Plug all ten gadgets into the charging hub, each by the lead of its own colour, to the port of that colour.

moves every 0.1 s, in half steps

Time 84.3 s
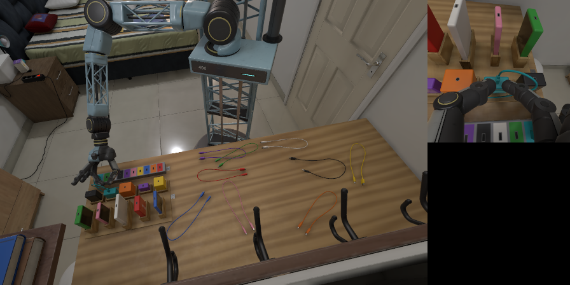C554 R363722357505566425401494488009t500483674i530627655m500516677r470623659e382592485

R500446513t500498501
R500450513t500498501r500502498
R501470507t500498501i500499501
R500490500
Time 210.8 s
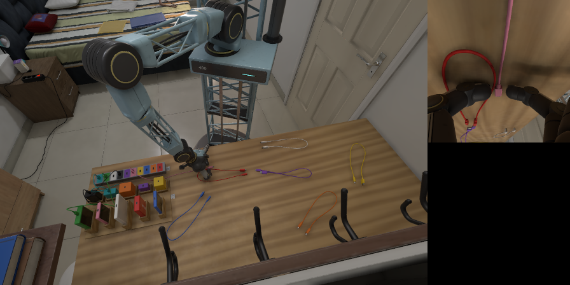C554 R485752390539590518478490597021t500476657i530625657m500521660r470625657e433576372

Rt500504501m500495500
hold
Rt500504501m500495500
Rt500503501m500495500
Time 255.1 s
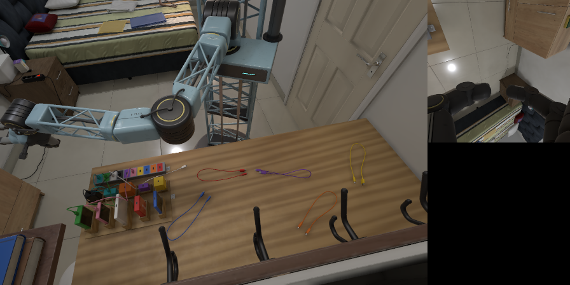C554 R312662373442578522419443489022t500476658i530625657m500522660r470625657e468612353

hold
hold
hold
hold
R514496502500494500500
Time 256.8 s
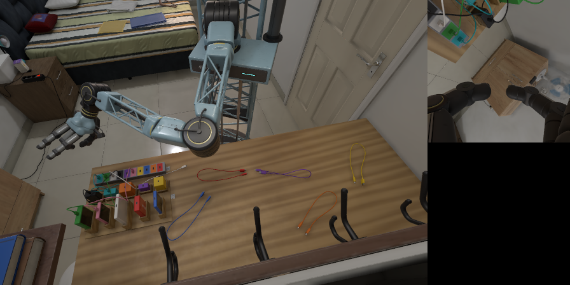C554 R346679379445573458469436429022t500476658i530625657m500522660r470625657e487636354

R550532512494440499500e443506514
R547530512494438499500e434502516
R546526510493438498500e430516524
R546528510495440496500e425512528
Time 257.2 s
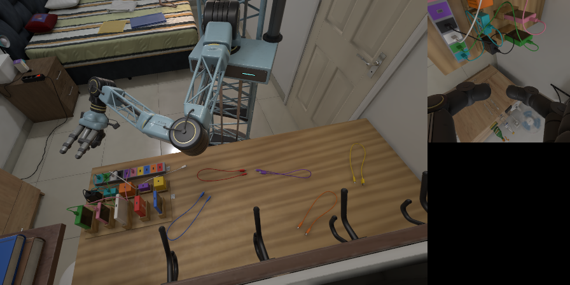C554 R356685380468571437504434425022t500476658i530625657m500522660r470625657e476640358

R545528509495440496500e419480520
R543526507495440496500e415454515
R538520506494446495500e415422508
R532516506496454495500e418400505
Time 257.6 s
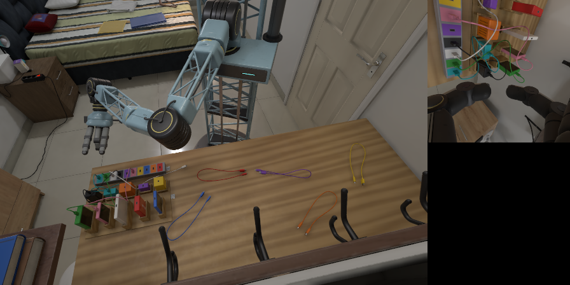C554 R366690382496568427533432435022t500476658i530625657m500522660r470625657e460631360

R530516502498456494500e423396509
R535518503498450494500e423404519
R539518505499442496500e428418525
R542520505499438496500e440438527
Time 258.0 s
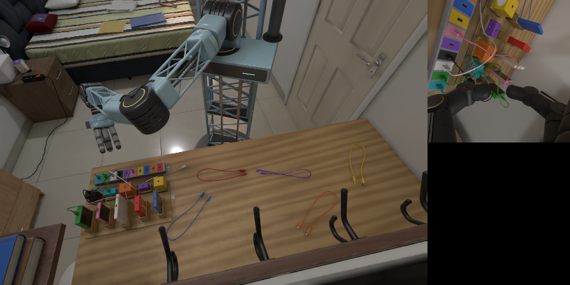C554 R375694383525566429554430453022t500476658i530625657m500522660r470625657e445611363

R544520504501438494500e451456525
R542522503501438494500e456456524
R542522503501438494500e462456522
R542520503502438496500e471462518
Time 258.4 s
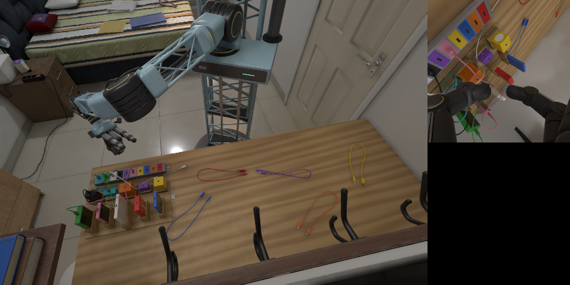C554 R385700384555564446567428482022t500476658i530625657m500522660r470625657e436602368

R542518503502438496500e480460513
R545520503502438496500
R545520503502438499500
R548524500502438499500
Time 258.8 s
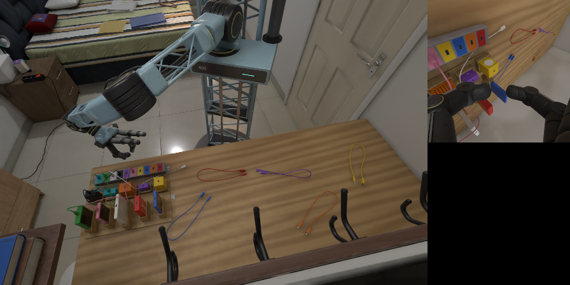C554 R395704385574563476567427513022t500476658i530625657m500522660r470625657e436600368

R549522498502440499500
R548522500502440499500
R551522501500440500500
R553522500495440506500
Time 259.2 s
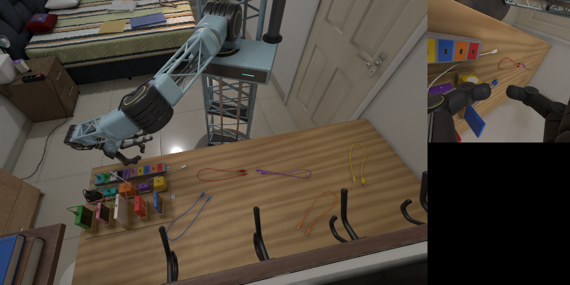C554 R406710386577563509555427542022t500476658i530625657m500522660r470625657e449607360

R554522501490442513500
R554522504485444517500
R548520503484450515500
R530510502490468510500
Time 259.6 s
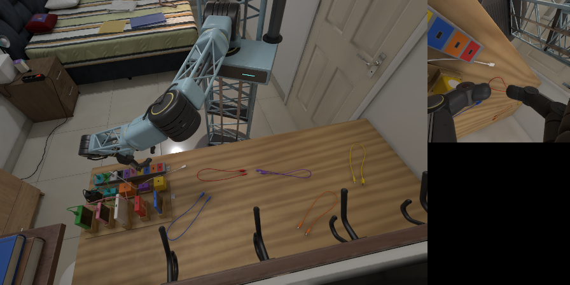C554 R417714387563573528540439568022t500476658i530625657m500522660r470625657e470606352

hold
hold
hold
hold
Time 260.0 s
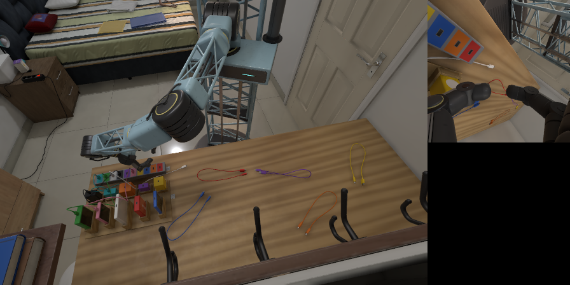C554 R417714387561573529539439569022t500476658i530625657m500522660r470625657e474606351

hold
R500500500
hold
hold
R502500499
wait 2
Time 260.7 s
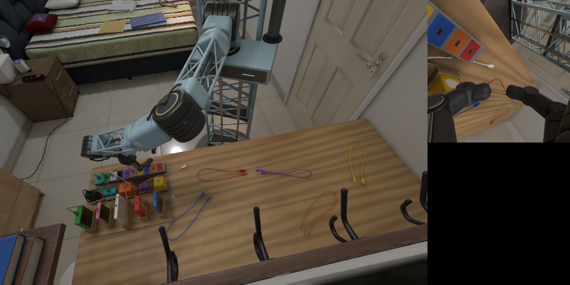C554 R417714387561573529539439569022t500476658i530625657m500522660r470625657e474606351

hold
R524510502488478504500
R546520505476456508500
R561522506472448509500
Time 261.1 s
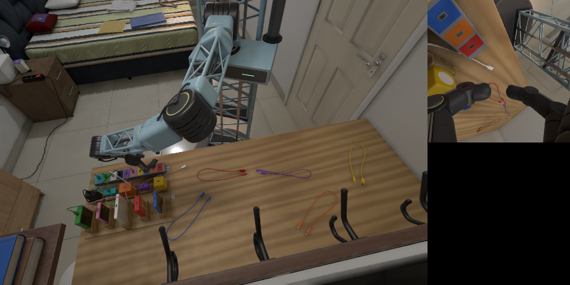C554 R423717388552579532525449582022t500476658i530625657m500522660r470625657e482603348

R559522508471450508500e593474483
R556524507468450504500e587476488
R559524508468450502500e571476493
R562528508468450497500e558476496
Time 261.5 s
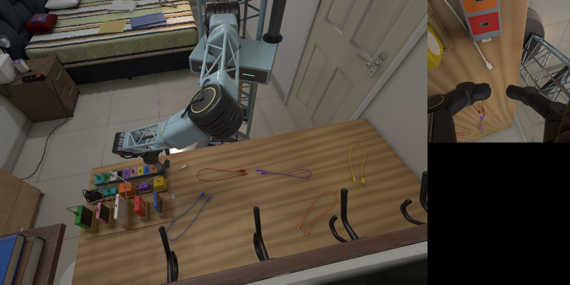C554 R436723390539587529492472596022t500476658i530625657m500522660r470625657e500598346

R559532508469452496500e544482499
R552534508475458494500e534490499
R542534505482466493500e524504499
R528536504489480496500
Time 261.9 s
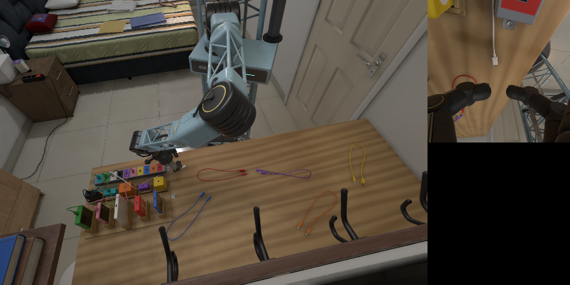C554 R446731391536590525463489592022t500476658i530625657m500522660r470625657e507596346

R513532500496492498500
R503520500
hold
hold
hold
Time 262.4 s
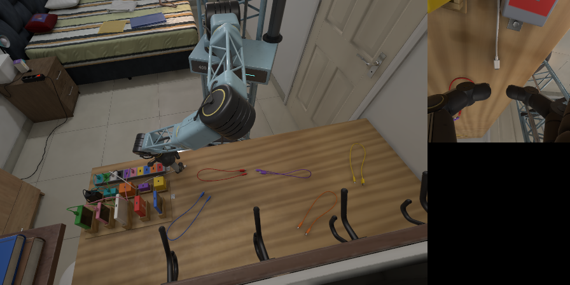C554 R447734391536590525461490592022t500476658i530625657m500522660r470625657e507598346

hold
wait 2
R497498500
hold
R500500500
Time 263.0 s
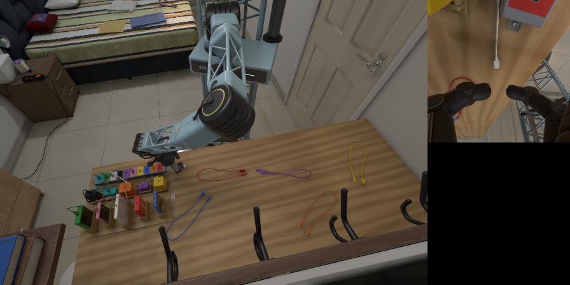C554 R446734391536590524462490592022t500476658i530625657m500522660r470625657e507598346

hold
R500504500
R500528500500496500500
R500554500500492500500
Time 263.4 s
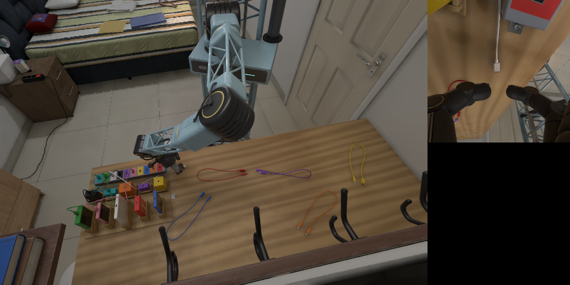C554 R447738391535590525460490591022t500476658i530625657m500522660r470625657e507600346

R500566500500492500500
R500564500500494500500e498554504
R500550500e500538503
R500532500e497524502
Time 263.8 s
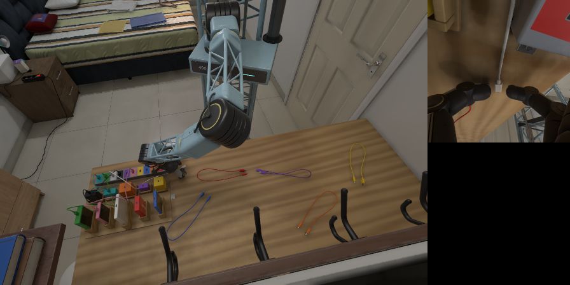C554 R447750391535590527456490589022t500476658i530625657m500522660r470625657e506611347

R500514500498500501500e498510501
R500504500
R500500500
hold
hold
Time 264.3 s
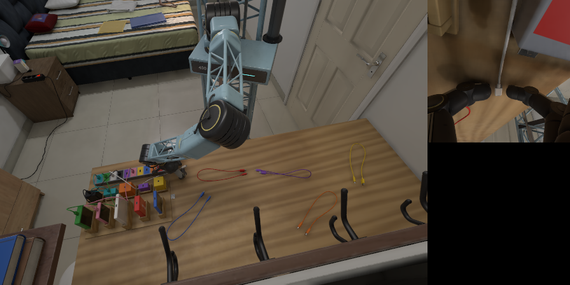C554 R447752391534590526456490589022t500476658i530625657m500522660r470625657e505612347

R500504500
R500506500
Rt500499501
hold
Rt500499502
hold
Rt500500502m500498500
Rt500504501m500495500
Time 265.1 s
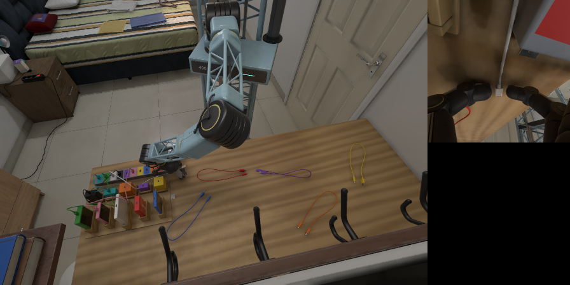C554 R447752391534590526456491589021t500477657i530625657m500522660r470625657e505612347

hold
Rm500495500
Rt500503501m500495500
Rm500495500
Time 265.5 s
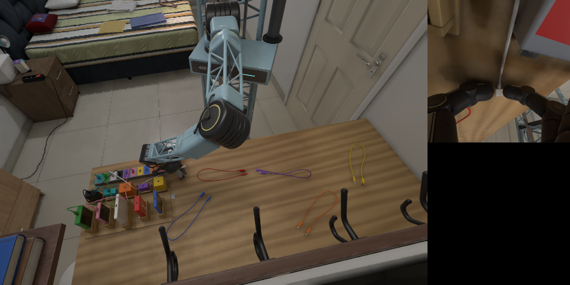C554 R447752391534590526456491589012t500481657i530625657m500516660r470625657e505612347

Rt500503501m500495500
Rt500503501m500495500
Rt500500501m500499500
Rt500501499i500499501m500495497r500498502
Rt500503499i500497502m500494497r500496504
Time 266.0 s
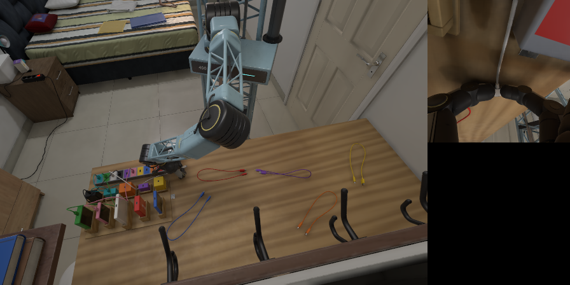C554 R447752391534590526456491589006t500482657i530625657m500512660r470624657e505612347

R500500503t500503499i500497503m500494497r500495505
R498494501r500496503
R500488500i500496503r500499501
R500486500t500504499i500497502m500495498r500499500
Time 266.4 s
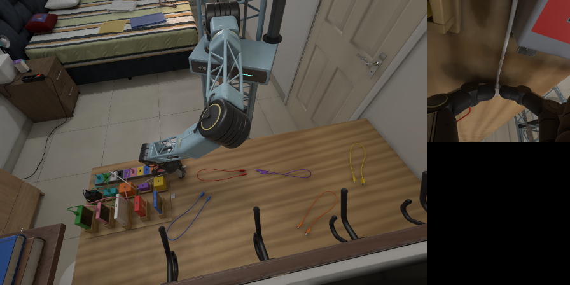C554 R446750391534590526456491589005t500482658i530620661m500511660r470620661e505611347

R501490502t500504498i500497503m500494497r500496503
Rt500505498i500494505m500493497r500496503
Rt500505497i500492506m500492496r500492505
Rt500506497i500495504m500491496r500493505
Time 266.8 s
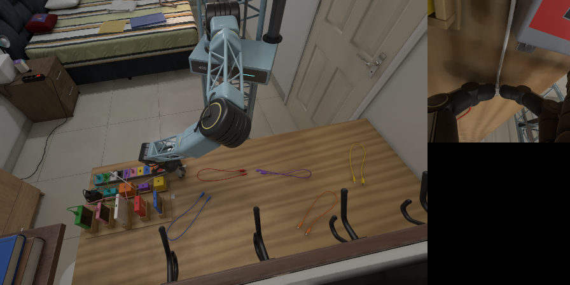C554 R447749391534590526456490589005t500483658i530613666m500511660r470614665e506610347

R498496501i500497502m500490495r500492505
R494480499t500507496i500497502m500489494r500494504
R489458499t500508496m500488494r500494504
R469436496i500496502m500488493r500495503
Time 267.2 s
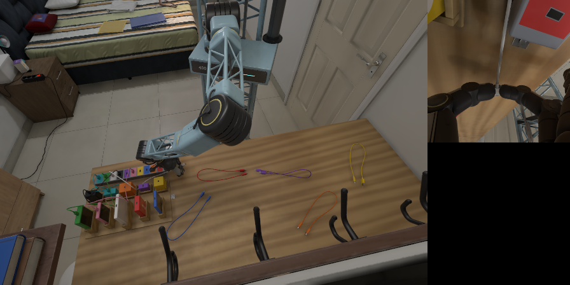C554 R445743391534590526456491589005t500483658i530610668m500511661r470606670e506607346

R447424493500502500500t500509495i500496503m500487493r500495503e473454498
R425418495499506498500i500496503m500486492e453460501
R411416493499508498500t500510494i500496502r500499501
R401418490499508498500i500501499m500485491r500501500
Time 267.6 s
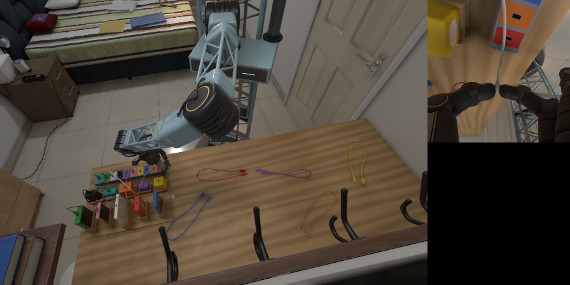C554 R428725389535590524460492591005t500483658i530605672m500511661r470603672e497597346

R398424493496510498500m500484490r500502499
R395424492496510501500t500511494i500501499m500483490r500502498e423464514
R395424492494510505500t500512493m500483489r500502498e435470515
R403426492491510517500i500497501m500482489r500501499e461456512
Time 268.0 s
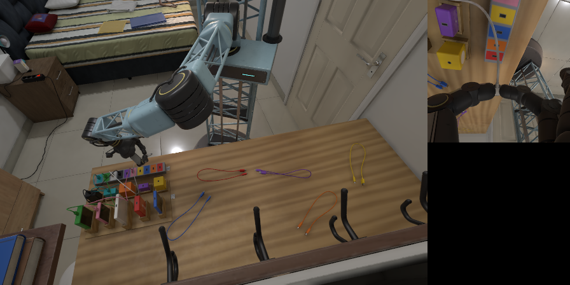C554 R406708387534592517467494594004t500483658i530606671m500511661r470605671e481589349

R408428493488510530500t500513492i500497502m500481488r500499501e486446508
R413432492485508539500i500497502r500497502e512448503
R417434488484508545500m500480487e530452500
R420436481485506547500t500514491e539460498
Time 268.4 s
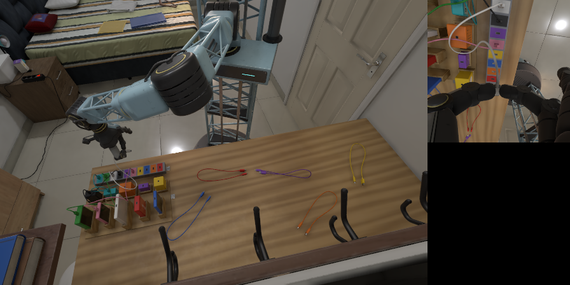C554 R386694384507600505475497597004t500483658i530603672m500511661r470603672e481577350

R425438475487506548500m500479486r500501500e548470496
R433444459486506551500t500515490i500501499m500478485r500501500e567482491
R446450443488506553500e584498488
R466464423489504554500e607518485
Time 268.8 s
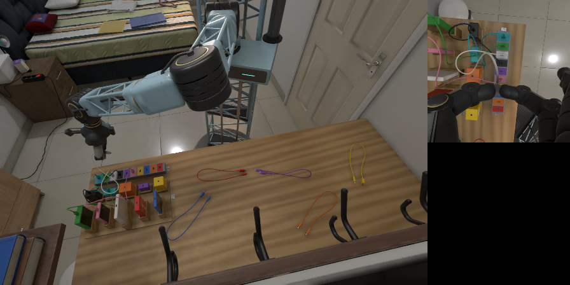C554 R371682374472596495479499598004t500483658i530604672m500511661r470604672e493573349

R487480409489502554500t500516489i500499500m500476484e623536486
R515500405490500553500e632548491
R533514409491500550500t500517489i500498501m500475483
R542522414491500547500
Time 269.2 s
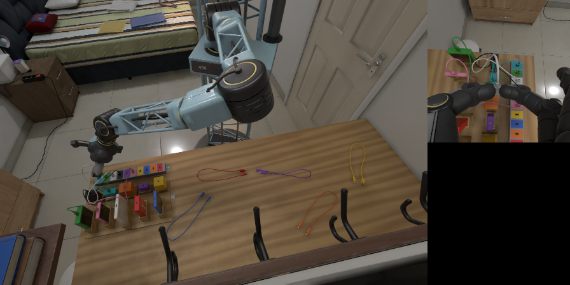C554 R374681354440579489480499598004t500483659i530602672m500511661r470604672e519582347

R546526419490500546500t500518488i500499501m500474482r500499500
R549532416491500545500i500498501m500473481
R554536410493500546500t500518487m500472480r500498501
R554542410493498543500t500519487i500498501r500496502
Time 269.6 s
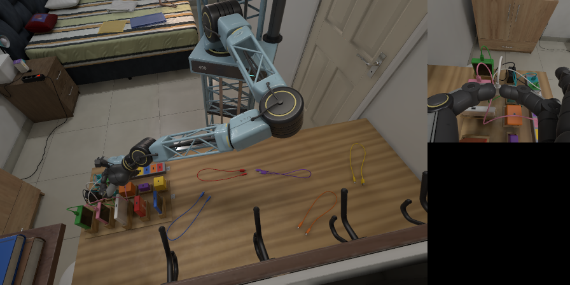C554 R383687335418555485480498598004t500483659i530600673m500511661r470602673e547608353

R546546422493498536500
R533548444494500525500t500520486i500498501m500471478r500496502
R516546472497500512500
R505534491i500497502r500497501
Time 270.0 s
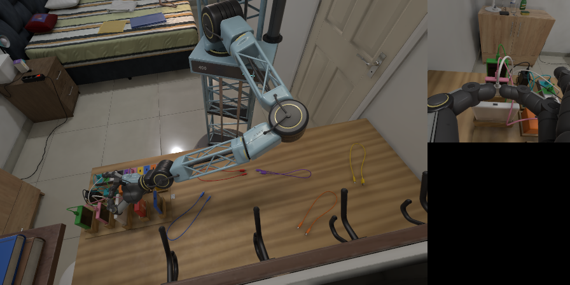C554 R389696325411542483480498598004t500483659i530599674m500511661r470598675e556625360

Rt500516488i500495503m500475483r500495502
Rt500513491i500492504m500480488r500493503
Rt500511493i500494502m500484491
R500502500i500498501r500498501
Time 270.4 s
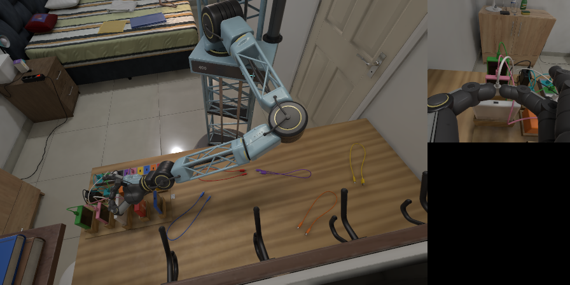C554 R389697325411542483480498598004t500483659i530591678m500511661r470592677e557627360

Ri500501499m500484490r500501500
hold
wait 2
Ri500502500r500501499
Re499498498
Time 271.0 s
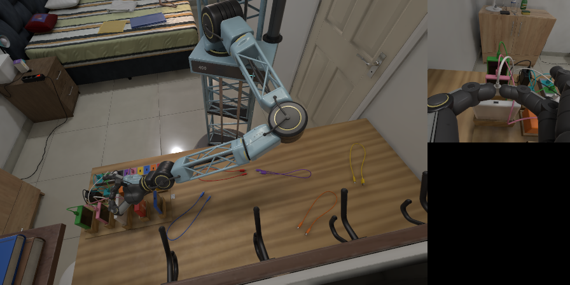C554 R389697325411542482480498598004t500483659i530594677m500511661r470594677e557627360

R500500500e498494497
Re496490495
Re496488495
R500502500e496488495
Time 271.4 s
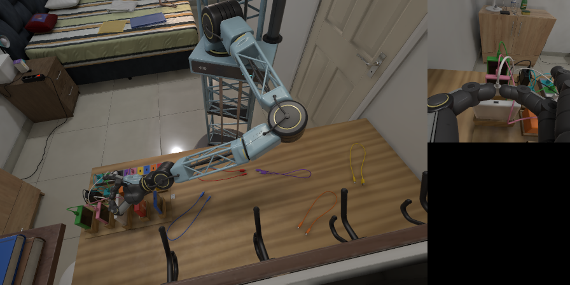C554 R389697325411542482480498598004t500483659i530595677m500511661r470595676e556626360

R500514500497502502500e498508501
R501532502496504505500
R501534502
R501524502
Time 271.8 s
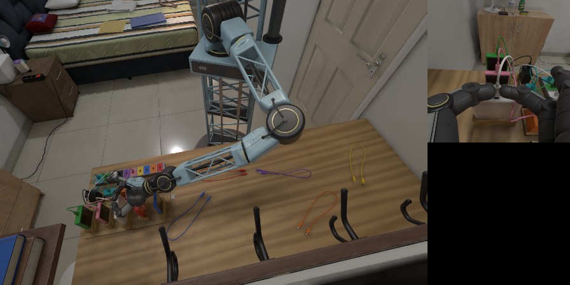C554 R389703325410539483482499598004t500483659i530595677m500511661r470595676e556630361

R500516500
R500512500
R500510500
R500510500t500513491m500481488
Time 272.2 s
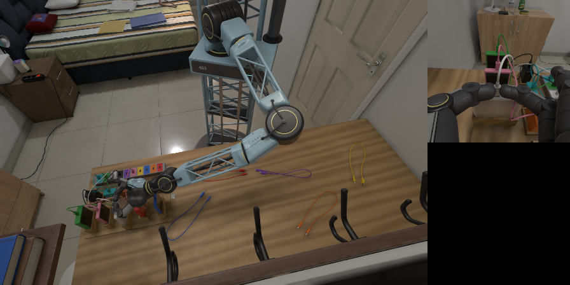C554 R389705325410539483482499598004t500483658i530595677m500511661r470595676e555632361

R500510500t500515490m500478486
Rt500517488m500475483
Rt500519487m500472480
Rt500520485m500470477
Rt500521485m500468476
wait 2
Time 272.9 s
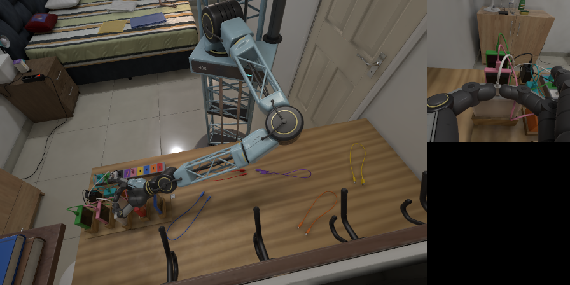C554 R389705325410539483482500598004t500483658i530595677m500511661r470595676e556632361

Re495494496
hold
hold
hold
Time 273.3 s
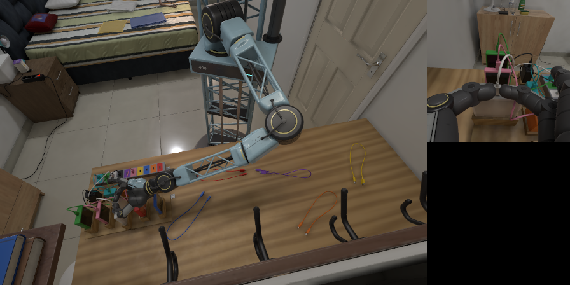C554 R389705325410539483482500598004t500483658i530595677m500511661r470595676e555631361

Re495496496
hold
hold
R500512500
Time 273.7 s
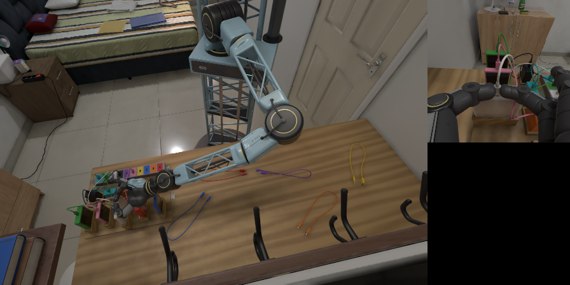C554 R389705325410539483482500598004t500483658i530595677m500511661r470595676e555631361

R497516500
R497520500
R499522498
hold
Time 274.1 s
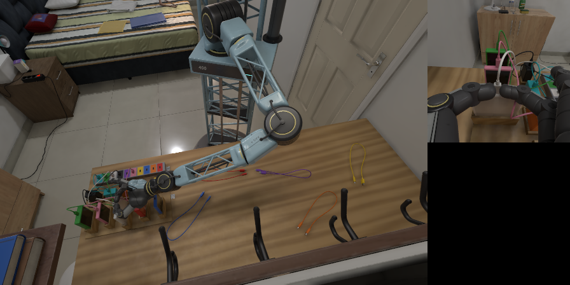C554 R389707325410539483482499598004t500484658i530595677m500511662r470595676e554632361

R500506500
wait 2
Rt500511493m500482489
R500502500t500501500m500499500
R503500500t500499500m500501500
R506498501
